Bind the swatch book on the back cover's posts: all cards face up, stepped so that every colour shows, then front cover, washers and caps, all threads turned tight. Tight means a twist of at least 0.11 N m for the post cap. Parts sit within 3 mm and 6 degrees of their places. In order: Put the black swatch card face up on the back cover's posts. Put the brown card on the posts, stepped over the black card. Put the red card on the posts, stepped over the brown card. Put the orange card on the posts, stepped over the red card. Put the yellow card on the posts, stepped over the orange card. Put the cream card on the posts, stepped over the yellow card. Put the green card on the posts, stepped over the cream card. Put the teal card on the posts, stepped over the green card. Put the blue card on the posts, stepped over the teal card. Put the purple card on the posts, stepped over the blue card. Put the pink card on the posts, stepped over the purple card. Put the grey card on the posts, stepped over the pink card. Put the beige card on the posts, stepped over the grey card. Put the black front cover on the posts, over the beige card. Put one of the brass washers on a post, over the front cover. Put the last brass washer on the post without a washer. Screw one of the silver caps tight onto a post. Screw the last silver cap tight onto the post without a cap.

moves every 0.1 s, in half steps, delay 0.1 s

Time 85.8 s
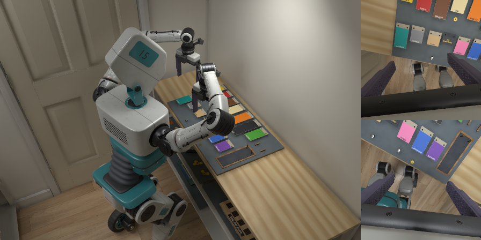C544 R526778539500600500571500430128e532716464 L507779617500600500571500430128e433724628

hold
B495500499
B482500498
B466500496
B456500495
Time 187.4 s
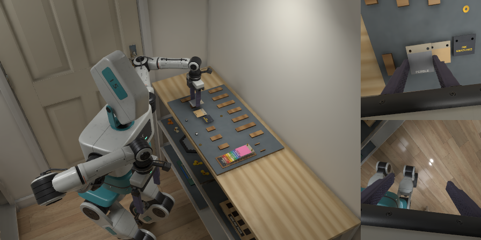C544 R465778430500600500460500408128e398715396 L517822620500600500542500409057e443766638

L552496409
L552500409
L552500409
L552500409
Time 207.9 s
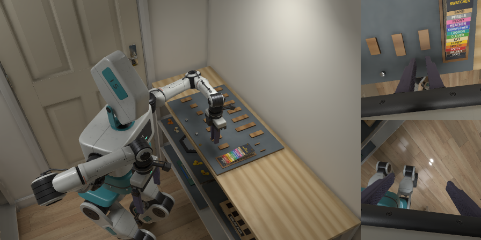C544 R465778430500600500461500408128e398716396 L535822543502600500541499409023e513774611

L422530523
L443536517
L464534512
L482522506
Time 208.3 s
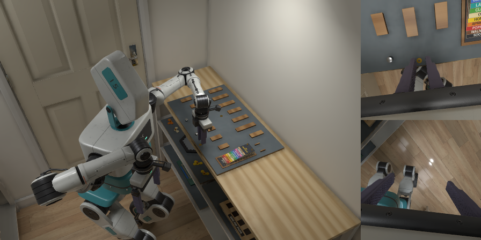C544 R465778430500600500460500408128e398716396 L521828548501600500541500409023e505774620

hold
hold
hold
L500514497
L500526497
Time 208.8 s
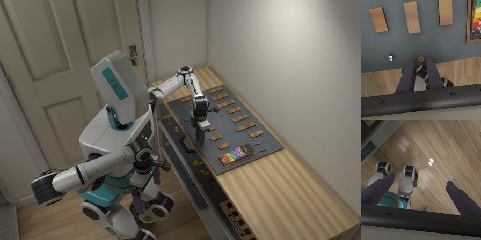C544 R465778430500600500460500408128e398716396 L519830548500600500541500409023e503774621

L500524500
L500514500
L500506500
hold
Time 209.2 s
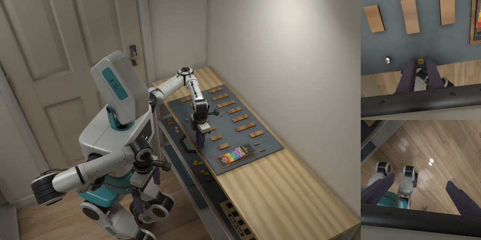C544 R465778430500600500460500408128e398716396 L519835548500600500541500409023e503775621

L500502500500500500496
hold
hold
L502502499500500500496
hold
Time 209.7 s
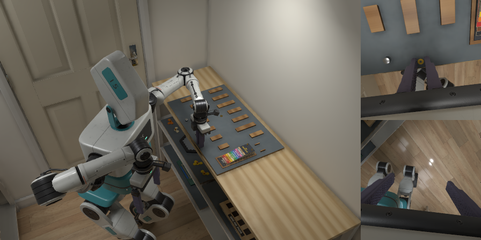C544 R465778430500600500460500408128e398716396 L519835548500600500541500409016e503775621

L500502500500500500496
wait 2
L500500500
L500494500500500500496
L500480500
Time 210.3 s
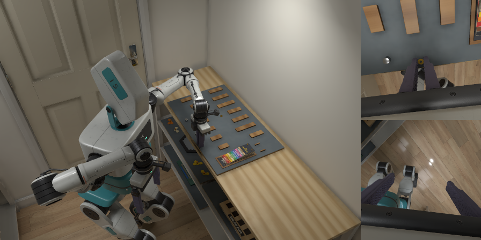C544 R465778430500600500460500408128e398716396 L519835548500600500541500409014e503775621

L503454500
L510436497
L542448486
L577470473e547498456
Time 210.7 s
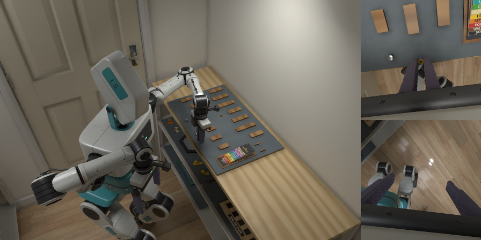C544 R465778430500600500460500408128e398716396 L520826548500600500541500409014e504774620

L595488467e549500449
L601498468e545504450
L602502467e542502446
L602502467e540506443
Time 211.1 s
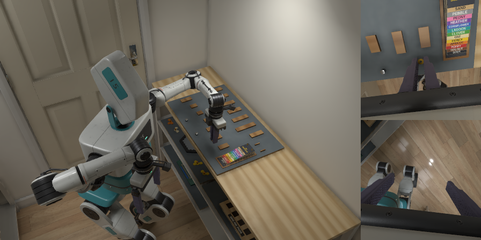C544 R465778430500600500460500408128e398716396 L539822541499600500541501409014e515774609

L602502467e538504440
L602502467e535500437
L602502467e535494429
L596504469e529494431
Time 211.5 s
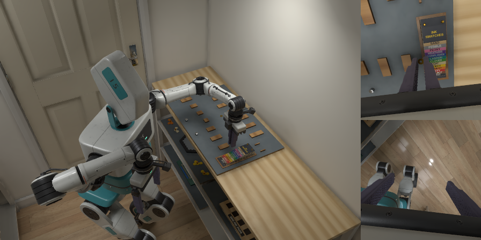C544 R465778430500600500460500408128e398716396 L561822534498600500541501409014e524774595

L578506475e522494442
L559510482e516494454
L533506491
hold
